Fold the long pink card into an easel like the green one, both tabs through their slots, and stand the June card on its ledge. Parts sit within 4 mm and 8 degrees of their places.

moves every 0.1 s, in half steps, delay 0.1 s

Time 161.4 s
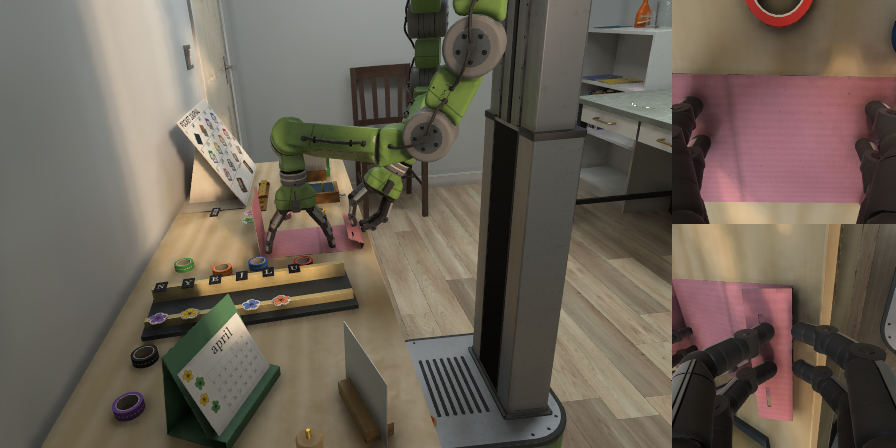C524 R502621524445583496583555506013t519485647i518514647m482514647r482486646e558551598 L466624507500600500400500493126t518574646i518426647m482426646r482574646e537557479

R492508498502500496500
R494506500
R494504500500500498500
R496502500500500498500
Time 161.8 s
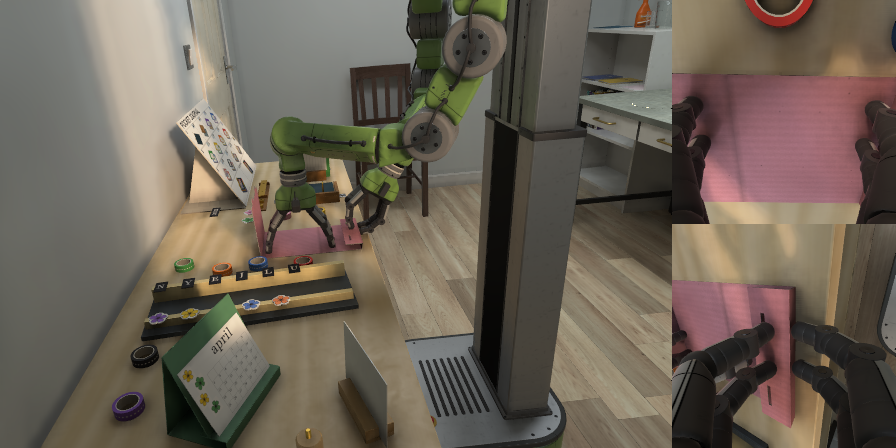C524 R500622524446584496584554506013t519485647i518514647m482515647r482485646e559552596 L466624507500600500400500493126t518574646i518426647m482426646r482574646e537557479

hold
Lm500506502
Lm500506503
Li500506503
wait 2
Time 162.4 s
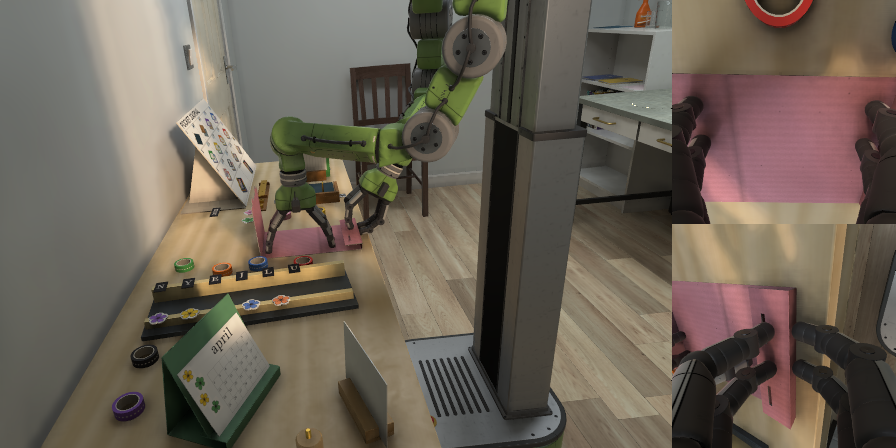C524 R500622524447585496585553506013t519485647i518514647m482515647r482485647e559552596 L466624507500600500400500493126t518574646i518426647m482426647r482574646e537557479

hold
R498500500
R496500498 Li500506502r500497502
L506512498t499497501
L506504498
Rm500499500 L506492498i500505501
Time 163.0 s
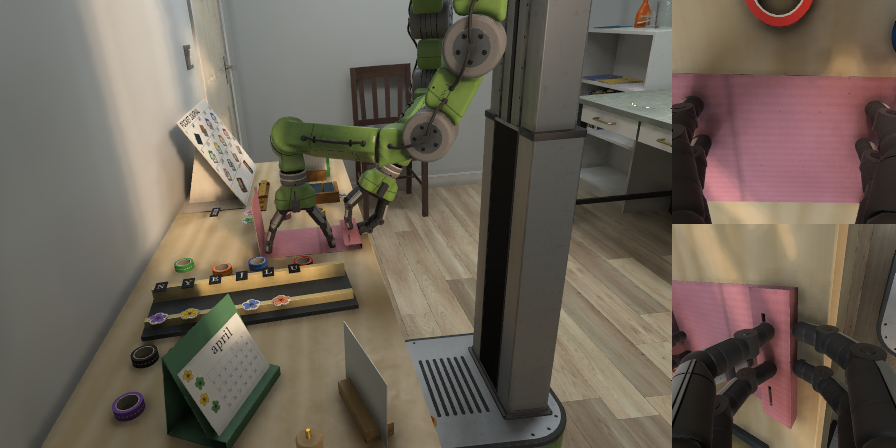C524 R500622523447585496585553506014t519485647i518515647m482515647r482485647e559552596 L466624507500600500400500493126t518574647i518427647m482427647r482574647e538557479

L504476498t500497501m500504501
Rr500501501 L502454500t501495500i500504499m500504499r500494500
L504432500t501491500i500506499m500507498r500491499
Rr500501500 L506418498t501490499i500508498m500507498r500491498
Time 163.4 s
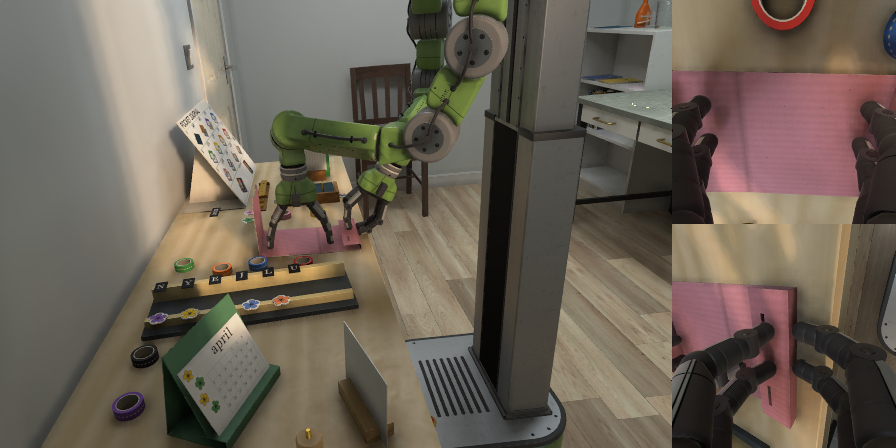C524 R499622523447585496585553506014t519485647i518515647m482515647r482485647e559552596 L467619507500600500400500493122t518570648i518432648m482432649r482570648e539557478

L504406498t500491499i500509498m500508498r500492498
Rr500501499 L502402498t500493499i500509499m500510499r500491499
L498404498t500494500i500510500m500511500r500489500
L490412498500498496500t500494500i500506500m500505500r500495500
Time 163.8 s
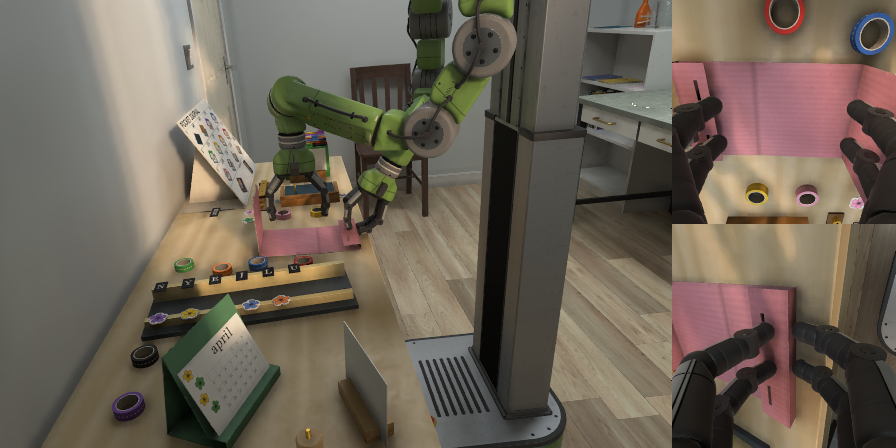C524 R499622523447585496585553506014t519485647i518515647m482514647r482485647e559552596 L467601506499600500400499493099t519558647i518443646m482442647r482559647e538555479

L482420496500500494500t500494500i500505500m500504500r500495500
L470434494500500492500t500497501i500511500m500512500r500489500
Re500502500 L454456493500500494500t500482500i500533496m500534496r500466496e448446511
Rr500502499e500504500 L434476491500500494500t500501500i500499500m500499500r500499500e436446511
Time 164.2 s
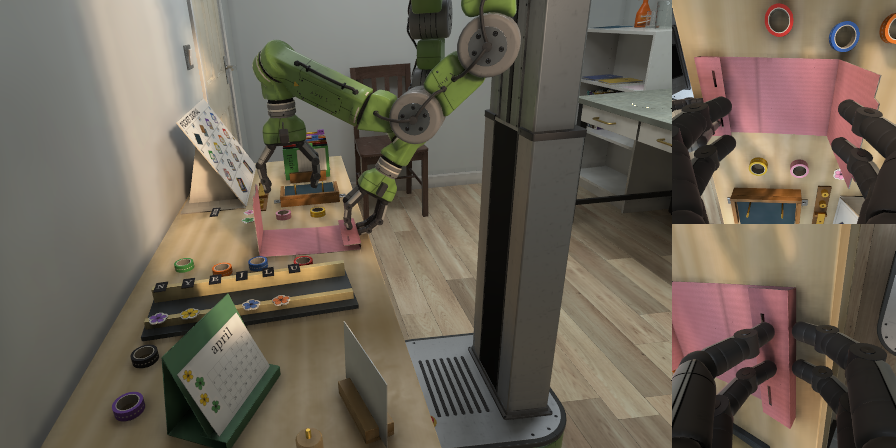C524 R499622523447585496585553506014t519485647i518515647m482514647r482485647e559552596 L464585506502600500400502493085t519551647i518451646m482451647r482550647e531547481

L412484491500500496500t500501499r500508500e418452513
L404490491500500496500m500481501e410460513
R500500500e500496500 L406496491e412466511
Re500494500 L414506491500500498500
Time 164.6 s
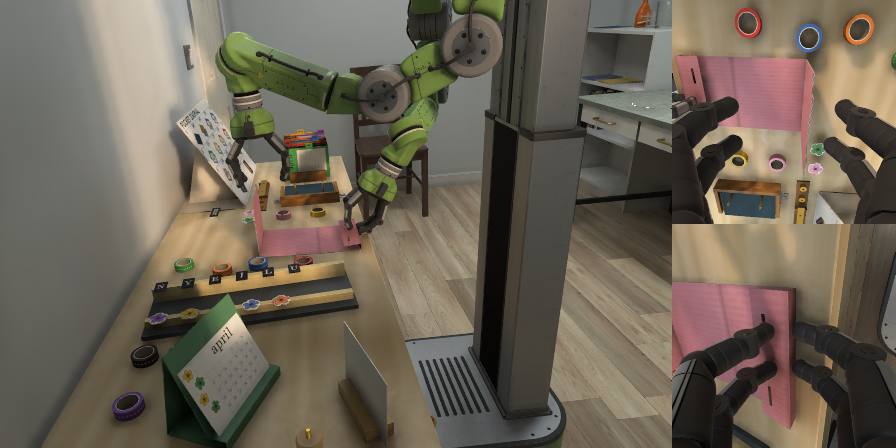C524 R499622523447585496584553506014t519485647i518515647m482514647r482486646e559553596 L445581504507600500401507493082t519550647i518452647m482451647r482548647e510535484

Rr500501500 L420516491500500498500
L434530493502500498500
L450538495502500500500
L468556496500500498500
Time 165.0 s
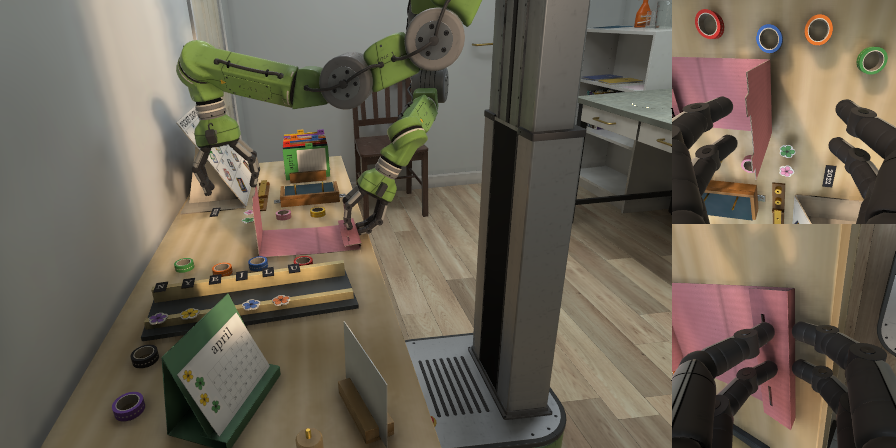C524 R499622523447585496585553506014t519485647i518515647m482515647r482486646e559552596 L429585502511599500401511493084t519550646i518450646m482450647r482549647e497529485

L480576496500500496500
L492588498502500496500
Rr500501500 L500590500502498498500
Rr500501500 L506580500500498498500
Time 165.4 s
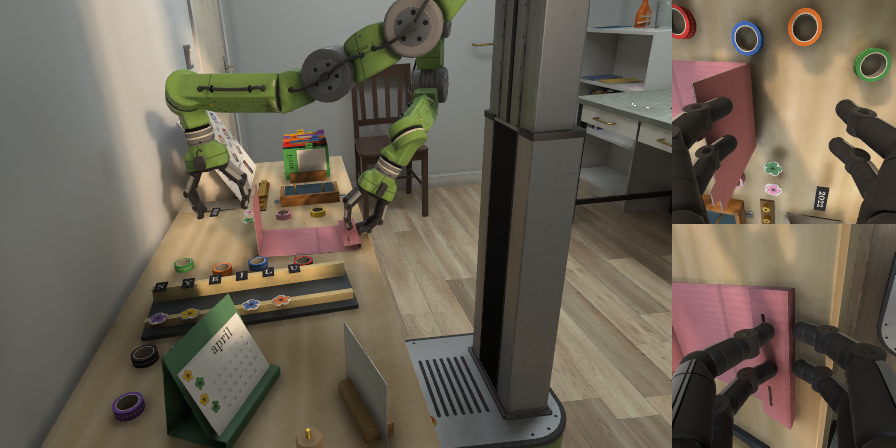C524 R499622523447585496585553506014t519485647i518515647m482515647r482486646e559552596 L425601502515599501401515493084t519550646i518450646m482450647r482549647e490526486

Rr500499500 L512560502500500496500
L522528504502500490500
L534496504504500484500
L542476502502500480500
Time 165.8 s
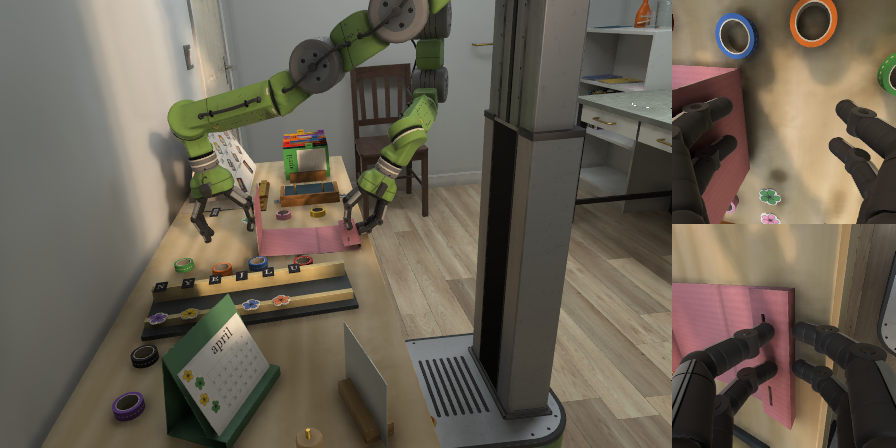C524 R499622523447585496585553506014t519485647i518515647m482515647r482486646e559552596 L428610502521598501403521493084t519550646i518450646m482450647r482549647e486522486

L544472502502500478500
L542472502502500476500
L540474502502500476500
Rr500501500 L538476502502500478500
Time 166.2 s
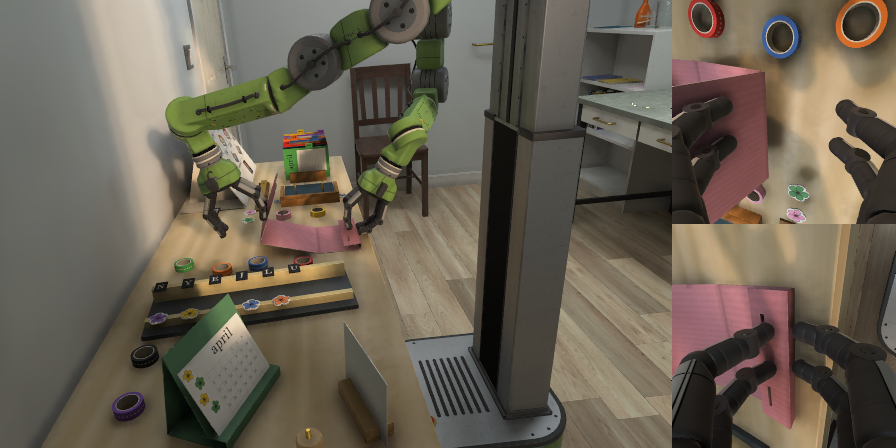C524 R499622523447585496585553506014t519485647i518515647m482514647r482485646e559552596 L437605503536593502407536493084t519550646i518450646m482450647r482549647e485519487

L538480502502500480500
L538482502502500484500
L536486502502500486500
L532490502500500490500
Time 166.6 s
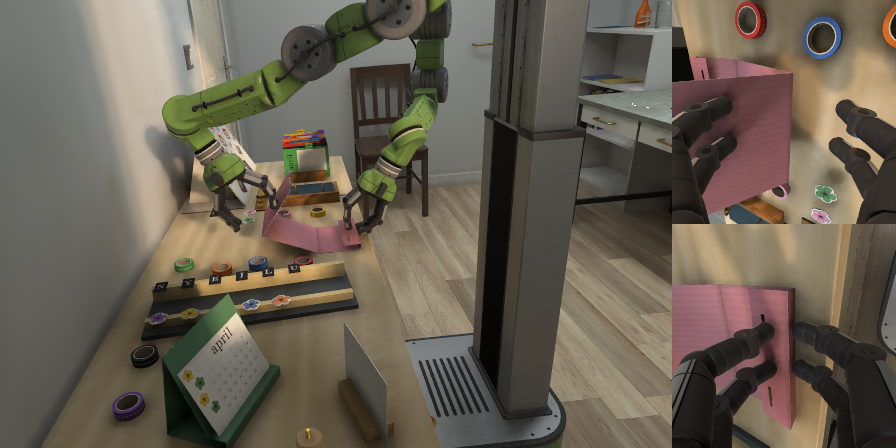C524 R499622523447585496585553506014t519485647i518515647m482514647r482485647e559552596 L444601504548588503412548493084t519550646i518450646m482450647r482549647e485518486

L520492500500500494500
hold
L504496498
hold
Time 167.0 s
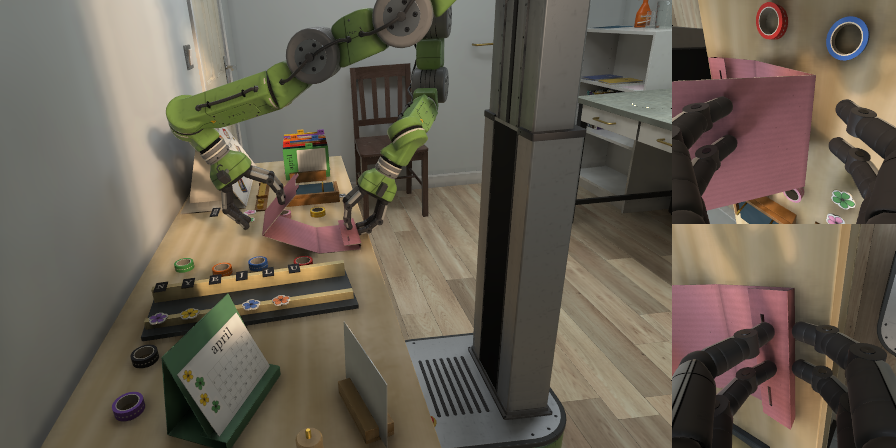C524 R499622523447585496585553506014t519485647i518515647m482514647r482485647e559552596 L447600504551586504414551494084t519550646i518450646m482450647r482549647e486518486

hold
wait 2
R504500500r500501500
L504498500
hold
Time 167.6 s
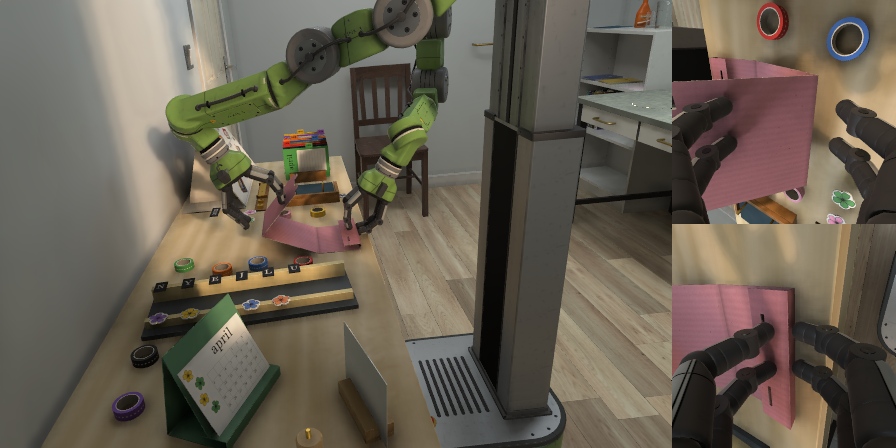C524 R500622523447585496585553506014t519485647i518515647m482514647r482485647e559552596 L447600504551586504414551494084t519550646i518450646m482450647r482549647e486518486

hold
hold
L506502498t500505500i500495500m500496500r500505500
Rr500502500 L508506498500498502500t500506500i500494500m500494500r500507500
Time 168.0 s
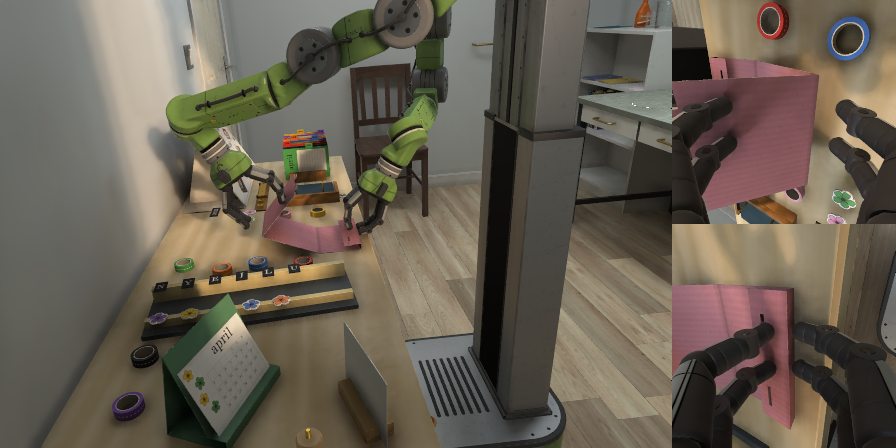C524 R500622524447585496585553506014t519485647i518515647m482514647r482485647e559552596 L447600504551586503414551494085t519550647i518449646m482450647r482550647e486519486

L512512498r500506500
L514516500
Rr500502499 L516518500t500501500
L516520500
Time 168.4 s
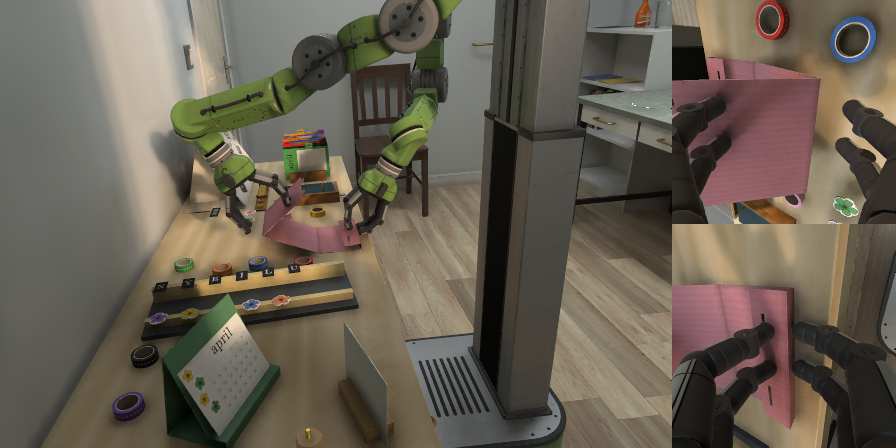C524 R500622524447585496585553506014t519485647i518515647m482514647r482485647e559552596 L450604504550586504414550493095t519555647i518445647m482445647r482556647e489522486

L516520500500500498500
L518518502500500496500
L520512502500500496500
L524506502
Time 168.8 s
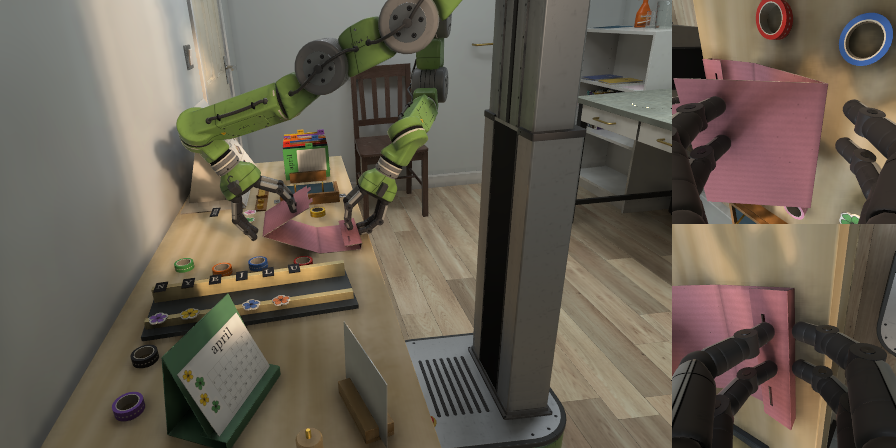C524 R500622524447585496585553506014t519485647i518515647m482514647r482486647e559552596 L453607504552585504415552493095t519556647i518444646m482444647r482556647e490524486

L528498500500500502500
L532492500500500504500
Rr500501499 L532488502500500506500
L528486502500500508500
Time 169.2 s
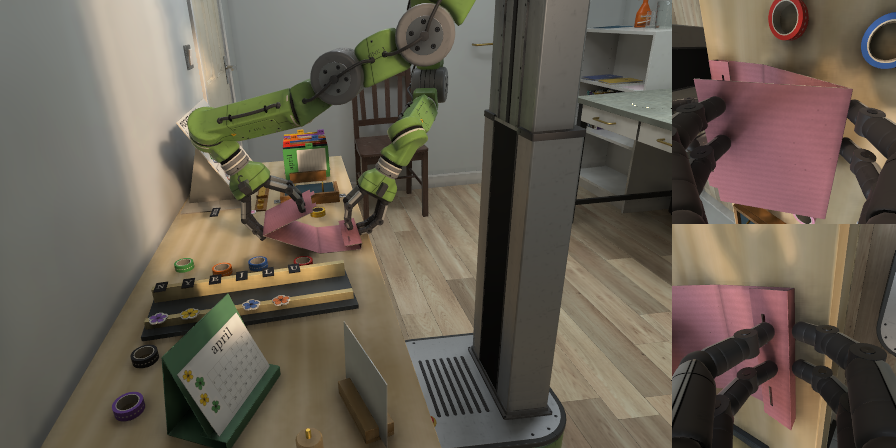C524 R500622524447585496585553506014t519485647i518515647m482514647r482486647e559552596 L458607504551586504414551493096t519556647i518444646m482444647r482556647e496529485

L524484502500500510500
Rr500501500 L522480502498500510500
Rr500500501 L522478502498500510500
Rm500500499 L518480500498500510500
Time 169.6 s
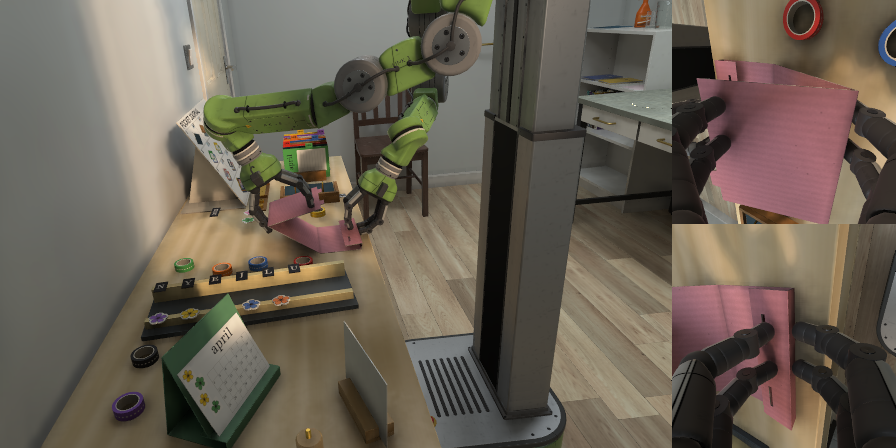C524 R500622524447585496585553506014t519485647i518515647m482514647r482486646e559552596 L462603505543590503410543492096t519556647i518444646m482444647r482556647e509533484

L514484500500500508500
L510488500500500506500
hold
Rm500500501
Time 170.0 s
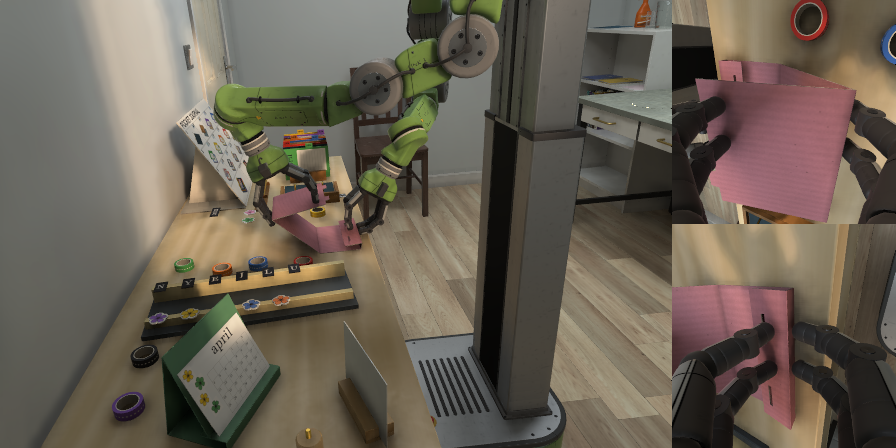C524 R500622524447585496585553506014t519485647i518515647m482514646r482486647e559552596 L464600505538592503408539492096t519556647i518444646m482444647r482556647e514534483

L502498500
Rr500500499 L502498500
Rr500499499 Lt500498500i500502500m500502500r500498500
Lt500495500i500506500m500505500r500495500
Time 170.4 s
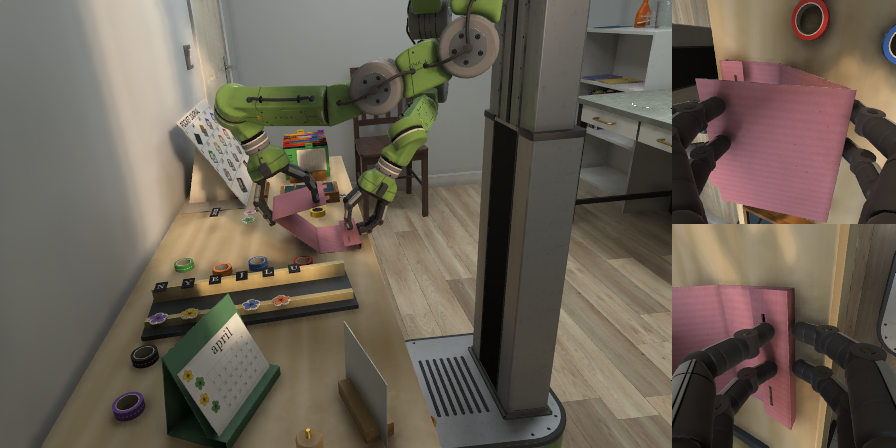C524 R500622524447585496585553506014t519485647i518515647m482515647r482486646e559552596 L464600505539592503408539492095t519556647i518445646m482444647r482556647e514534483

Li500506501m500506501r500494501
Lt500496501i500506501r500495501
Lt500497500m500504500r500496500
Rr500500501 Lt500497500i500503500m500503500
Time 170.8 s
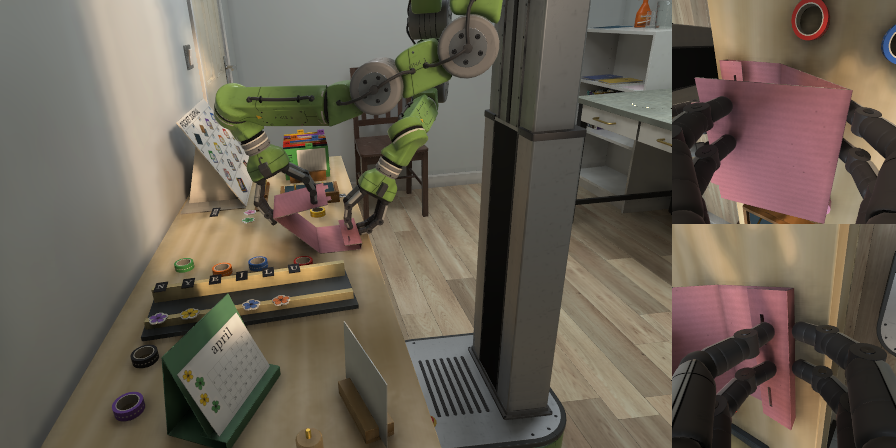C524 R500622524447585496585553506014t519485647i518515647m482514647r482485646e559552596 L464600505539592503408539492085t519551647i518450647m482450647r482550647e514534483

Lt500497500i500503500m500503500r500497500
Lt500497500i500504500m500503500r500497500
Lt500496500i500504500m500504500r500496500
Rr500501500 Lt500496500i500504500
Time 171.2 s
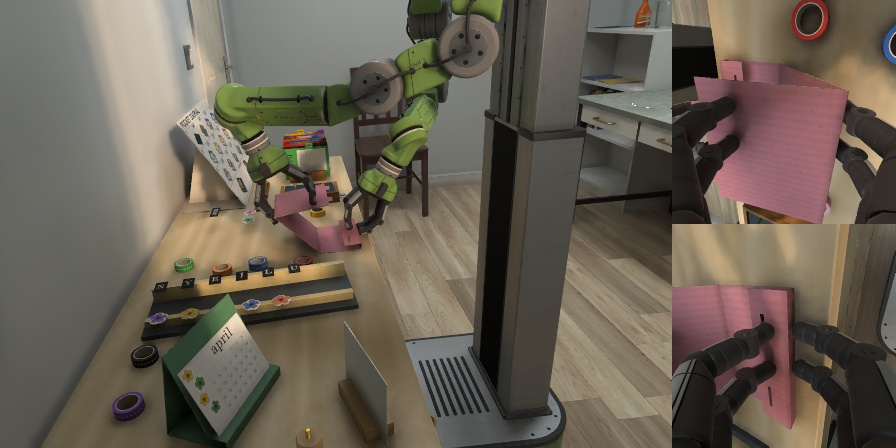C524 R500622524447585496585553506014t519485647i518515647m482514647r482485647e559552596 L464600505539592503408539492079t519548647i518454647m482453647r482547647e514534483

Lt500496500i500504500m500504500r500496500
Lt500496500m500504500
Lt500496500i500504500m500504500r500496500
Rr500501500 Lt500496499i500505499m500505499r500495499
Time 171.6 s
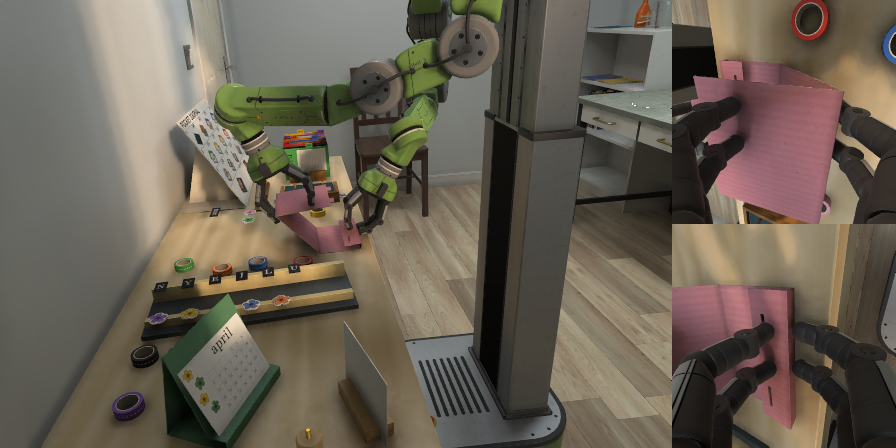C524 R500622524447585496585553506014t519485647i518515647m482514647r482485647e559552596 L464600505539592503408539492069t519543647i518458647m482458647r482543647e514534483

Lt500496499i500505499m500505499r500495499
Lt500495499i500505499m500505499r500495499
Lt500495500i500505500m500505500r500495500
Lt500495500i500505500r500495500
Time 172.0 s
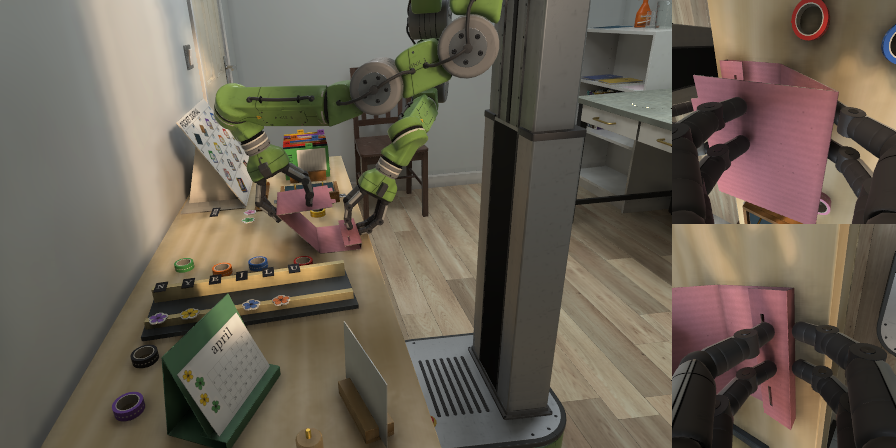C524 R500622524447585496585553506014t519485647i518515647m482514647r482485647e559552596 L464600505539592503408539492059t519538646i518463646m482463646r482537646e514534483

Lt500496500i500505500m500504500r500495500
Lt500496500i500505500m500504500r500495500
Rr500502500 Lt500496501i500505500m500504500r500495500
Lt500496500m500504499
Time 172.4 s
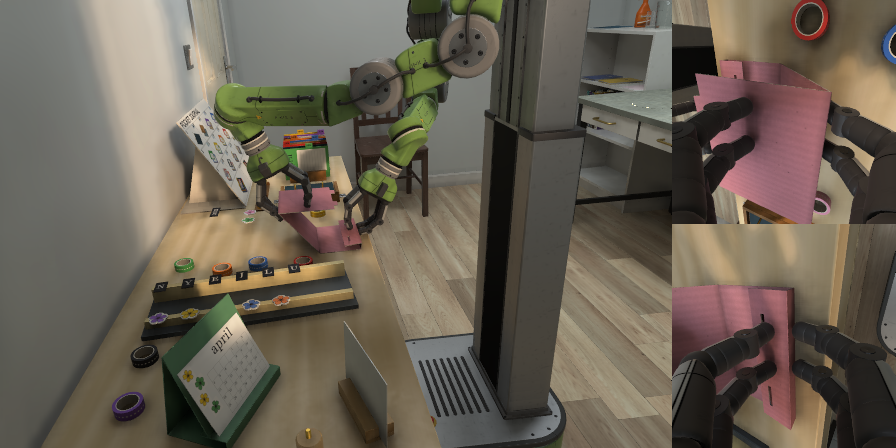C524 R500622524447585496585553506014t519485647i518515647m482514647r482485647e559552596 L464600505539592503408539492049t519533646i518468646m482467646r482533646e514534483

Lt500496500i500504500m500504500r500496500
Rr500501499 Lt500496499i500505499m500505499r500495499
Lm500504500
Rr500501499 Lt500498500r500497500
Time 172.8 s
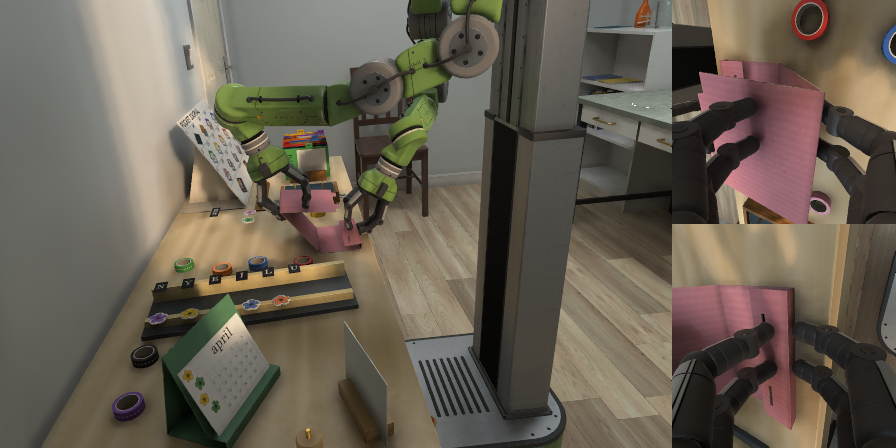C524 R500622524447585496585553506014t519485647i518515647m482514647r482486647e559552596 L464600505539592503408539492040t519528646i518472646m482472646r482528646e514534483

hold
hold
Rm500500499 L500500500
Lt500499500
Li500500501m500499500
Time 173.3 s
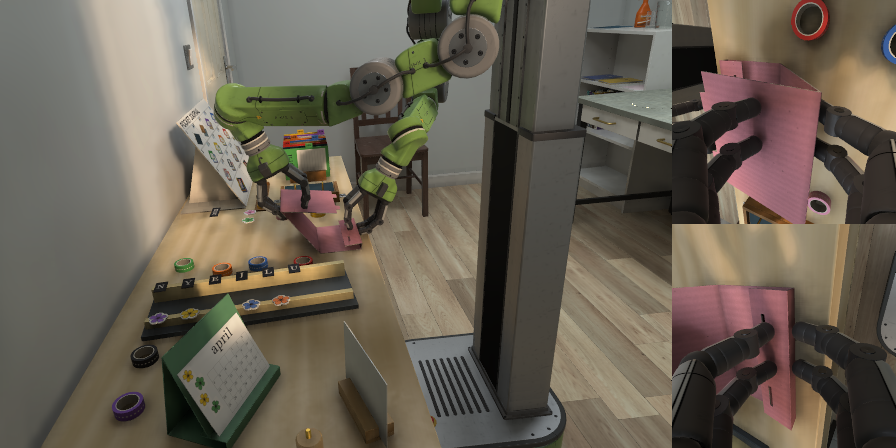C524 R500622524447585496585553506014t519485647i518515647m482515647r482486647e559552596 L464600505539592503408539492038t519528646i518474646m482473646r482527646e514534483

Lt500502501i500497501m500498501r500502501
Lt500500501i500500501m500499500r500500501
Lt500503500i500497500m500498500r500502500
hold
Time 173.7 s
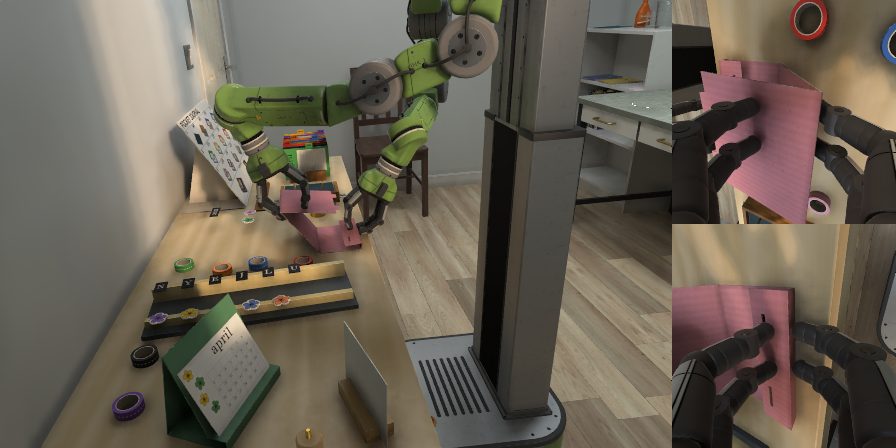C524 R500622524447585496585553506014t519485647i518515647m482515646r482486646e559552596 L464601505539592503408539492040t519528647i518472646m482472646r482528647e514534483

Li500498500
L504502498500500498500
R502498498500498500500 L506504498500500496500i500499500m500499500r500501500
L508506500500500492500t500501500i500498500m500498500r500502500
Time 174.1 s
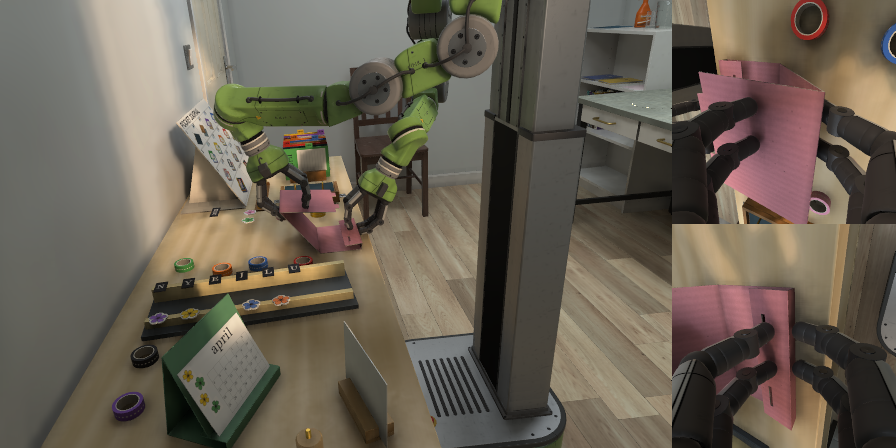C524 R500622524447585496585553506014t519485647i518515647m482515646r482486646e559552596 L464601505540592503409540492044t519530646i518470646m482471646r482530646e513534483

R502498500 L510510500502500490500
R502498500 L512512500502500488500r500501500
R502498500500498500500 L514514500502500486500
L520516502502500486500
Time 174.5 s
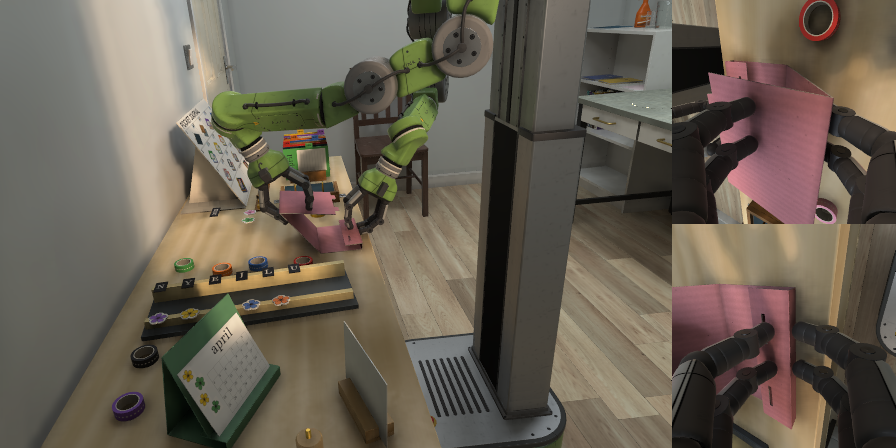C524 R500622523447585496585553507014t519485647i518515647m482515646r482486646e559552597 L466603505547588504412547492047t519531646i518469646m482469646r482531646e510533484

L526520502502498486500
L532520502500500488500
L534520502500500490500
L532516502500500498500
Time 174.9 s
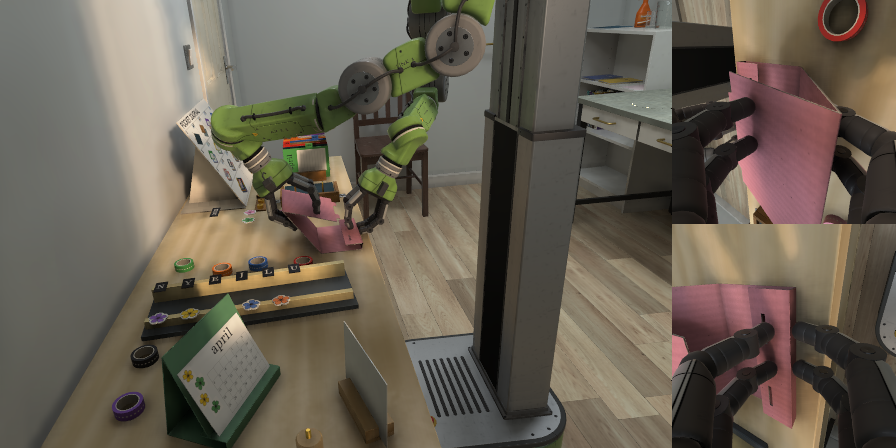C524 R500622523447585495585553508014t519485647i518515647m482515646r482486646e559552597 L472607506555583504417555493047t519531646i518469646m482469646r482531646e509534484

L526510502500500506500
Rr500500501 L524504502500500514500
L522502502498500518500
L516500500498500516500
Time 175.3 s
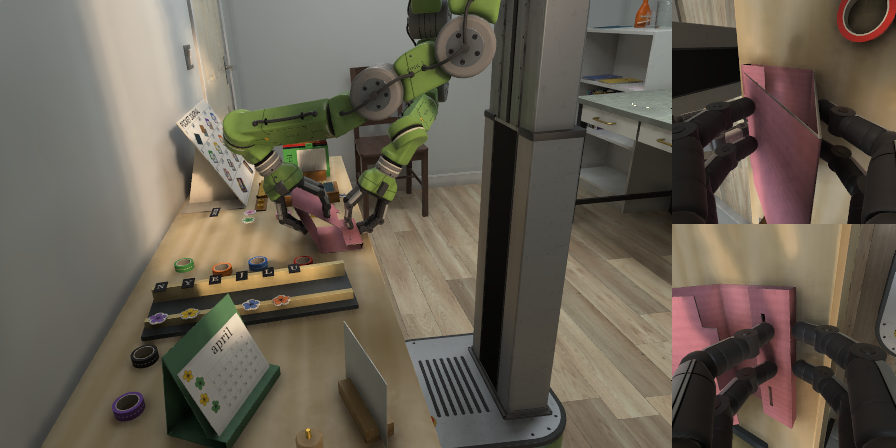C524 R500622523447585495585553508014t519485647i518515647m482515646r482486646e559552597 L476609506552585504415552492047t519531646i518469646m482469646r482531646e516537483

L508500500
Rr500500499
L502500500500500500500
hold
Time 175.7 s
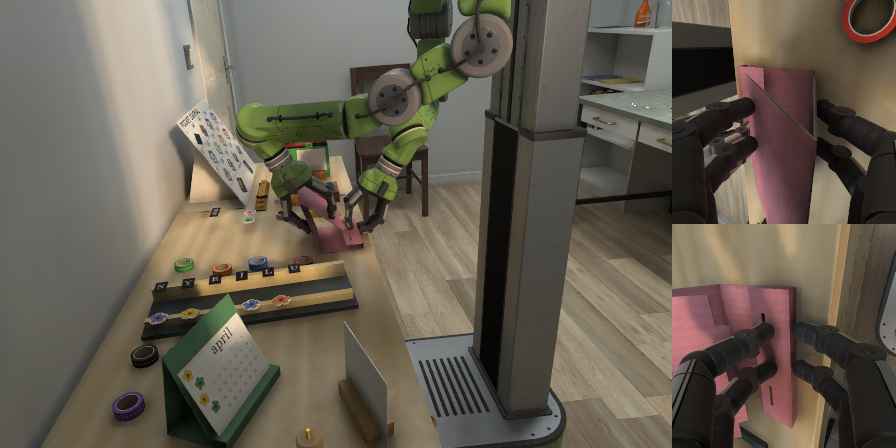C524 R500622523447585495585553508014t519485647i518515647m482515646r482486647e560552597 L478609506546589504411546492047t519531646i518468646m482469646r482532646e522540482

Lr500499500
Rm500499501
hold
hold
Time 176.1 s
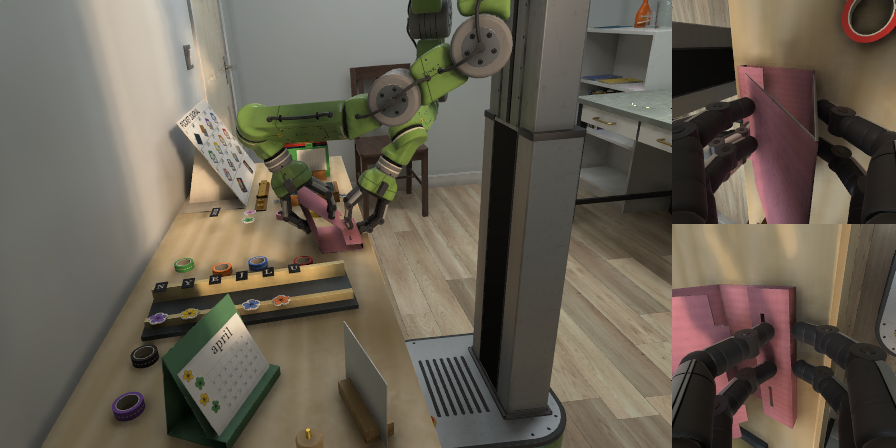C524 R500622523447585495585553508014t519485647i518515647m482515647r482485646e559552597 L478609506546589503411546492047t519531646i518468646m482469646r482532647e522540482

L506500500500500504500
L510502500500498510500
L516504500498498514500r500498500
Rm500499499 L520504502498498516500
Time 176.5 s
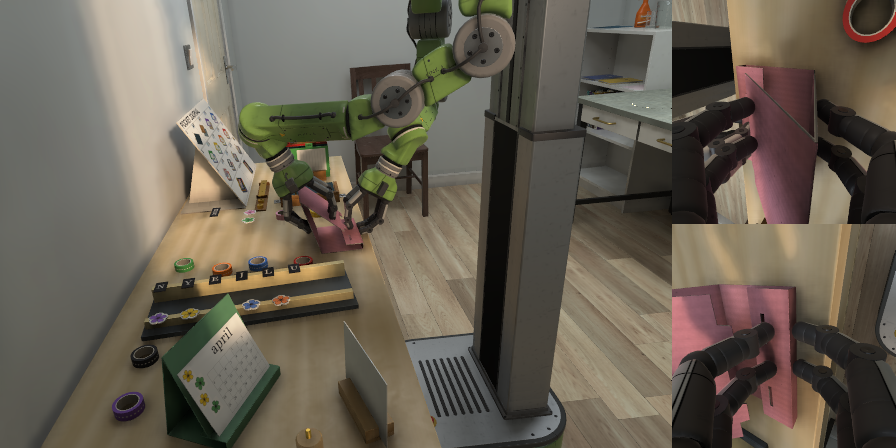C524 R500622523447585495585553508014t519485647i518515647m482515647r482485646e560552597 L479610506542591504410542491047t519531646i518468646m482469646r482532647e527542481

L520504502498498518500
L518504500498498518500
L514502500498500516500
Rr500500501 L514500502498500516500
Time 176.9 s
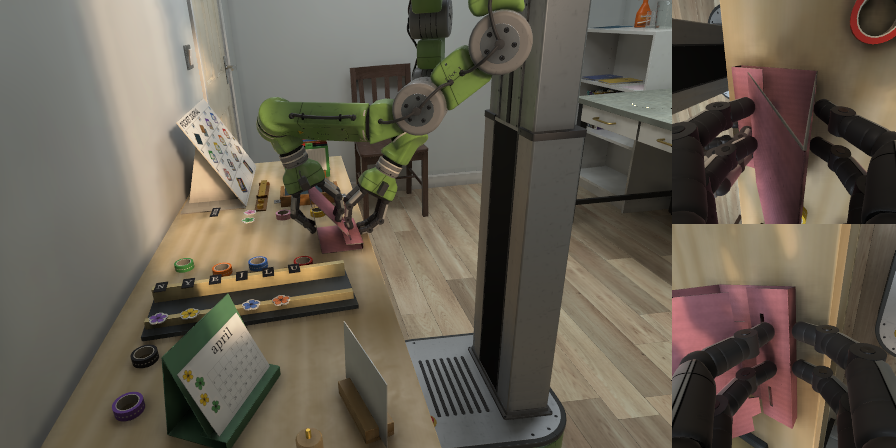C524 R500622523447585495585553508014t519485647i518515647m482515647r482485646e560552597 L482611506530595503405530489047t519531646i518468646m482469646r482531647e537545479

L510500502500500512500
L508500500500500510500
L504500500
hold
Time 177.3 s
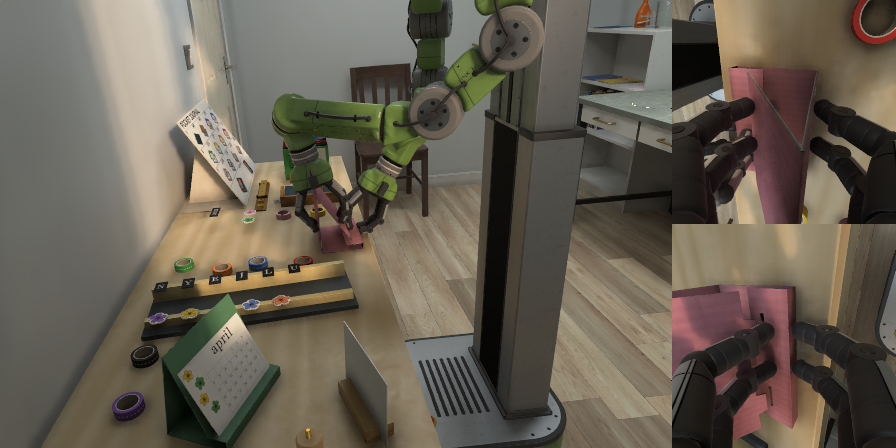C524 R500622523447585495585553508014t519485647i518515647m482515647r482485647e560552597 L483611507521598502403522489047t519531646i518468646m482469646r482531647e542547477

hold
L502500500
Rr500501500 L504502500500500502500
Rr500501499 L506502500498500504500
L506504500498498506500
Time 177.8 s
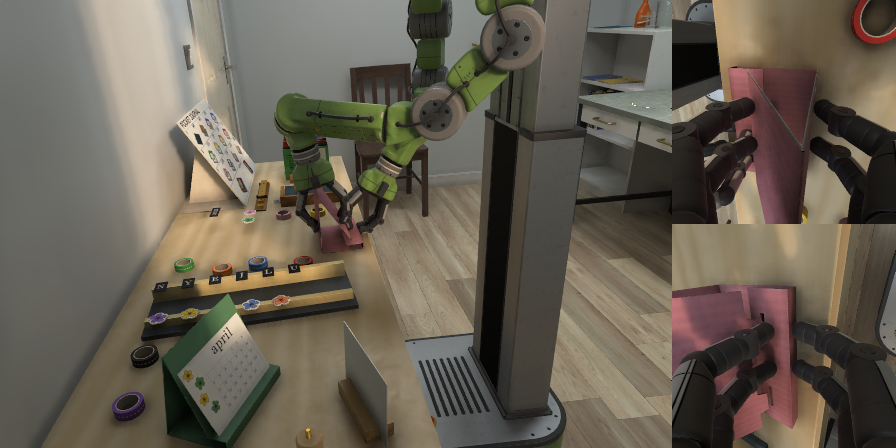C524 R500622523447585495585553508014t519485647i518515647m482515647r482485647e560552597 L484611507521598502403521489047t519531646i518468646m482469646r482531647e543547477

L506504500500498508500
L508504500500500508500
L508502500500500508500
L508502500498500508500
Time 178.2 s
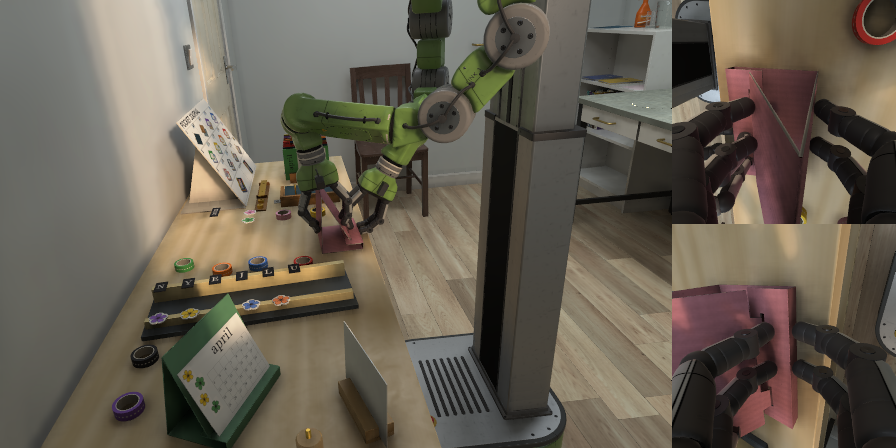C524 R500622523447585495585553508014t519485647i518515647m482515647r482486646e560552597 L484612507515599502402515489047t519531646i518468646m482469646r482531647e546548476

L508502500498500508500
L506502500498500508500
Rr500499500
Rm500498500
